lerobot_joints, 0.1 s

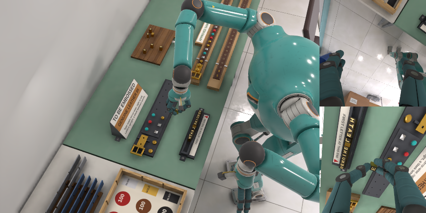R joints 138 35 -98 93 110 -73 81, 475 41 95, 4 -2 -100, 100 0 4, 8, tips 0 -13 145, 12 11 146, -12 14 147. L joints -22 95 79 109 -72 115 -66, 330 480 234, 0 0 -100, 0 -100 0, 126, tips 0 75 145, 12 -74 147, -12 -74 147. Torso joints 368. Base. Camera 634 978 1394, -5 -60 -80, -100 9 0
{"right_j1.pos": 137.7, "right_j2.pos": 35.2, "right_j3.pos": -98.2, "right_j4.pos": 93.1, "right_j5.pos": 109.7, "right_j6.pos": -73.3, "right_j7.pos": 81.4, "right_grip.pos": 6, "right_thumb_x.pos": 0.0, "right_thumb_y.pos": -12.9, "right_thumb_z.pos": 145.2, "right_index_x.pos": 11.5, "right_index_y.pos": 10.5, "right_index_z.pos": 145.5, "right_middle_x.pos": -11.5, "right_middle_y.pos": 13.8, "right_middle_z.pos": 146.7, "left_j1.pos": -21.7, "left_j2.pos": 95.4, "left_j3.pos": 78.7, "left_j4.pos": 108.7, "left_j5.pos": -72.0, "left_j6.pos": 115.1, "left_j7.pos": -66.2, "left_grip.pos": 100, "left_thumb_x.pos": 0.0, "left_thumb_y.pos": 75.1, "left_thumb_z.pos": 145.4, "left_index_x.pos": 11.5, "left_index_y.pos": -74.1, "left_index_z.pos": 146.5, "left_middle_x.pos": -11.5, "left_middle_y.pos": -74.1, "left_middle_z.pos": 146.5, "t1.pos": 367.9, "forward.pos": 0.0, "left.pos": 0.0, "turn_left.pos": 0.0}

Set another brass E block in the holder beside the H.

{"right_j1.pos": 137.6, "right_j2.pos": 25.6, "right_j3.pos": -96.1, "right_j4.pos": 86.6, "right_j5.pos": 109.6, "right_j6.pos": -73.9, "right_j7.pos": 84.9, "right_grip.pos": 0, "right_thumb_x.pos": 0.0, "right_thumb_y.pos": -10.2, "right_thumb_z.pos": 144.6, "right_index_x.pos": 11.5, "right_index_y.pos": 10.7, "right_index_z.pos": 145.4, "right_middle_x.pos": -11.5, "right_middle_y.pos": 10.8, "right_middle_z.pos": 145.7, "left_j1.pos": -21.7, "left_j2.pos": 95.3, "left_j3.pos": 78.7, "left_j4.pos": 108.7, "left_j5.pos": -72.0, "left_j6.pos": 115.1, "left_j7.pos": -66.2, "left_grip.pos": 100, "left_thumb_x.pos": 0.0, "left_thumb_y.pos": 75.2, "left_thumb_z.pos": 145.4, "left_index_x.pos": 11.5, "left_index_y.pos": -74.1, "left_index_z.pos": 146.5, "left_middle_x.pos": -11.5, "left_middle_y.pos": -74.1, "left_middle_z.pos": 146.5, "t1.pos": 367.8, "forward.pos": 0.0, "left.pos": -0.1, "turn_left.pos": 0.0}
